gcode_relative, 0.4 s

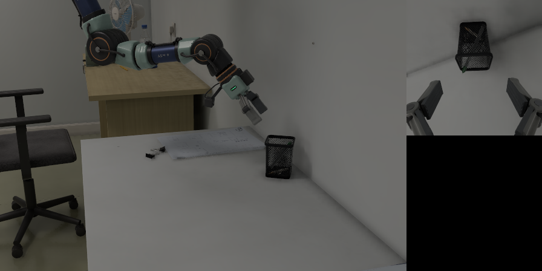R 344 496 160, 32 56 -76, -87 49 0, 96. Base. Camera 1545 22 536, -92 24 -32, 25 97 -1

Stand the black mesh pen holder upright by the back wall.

G91 G1 X-5.1 Y-9.2 Z17.9
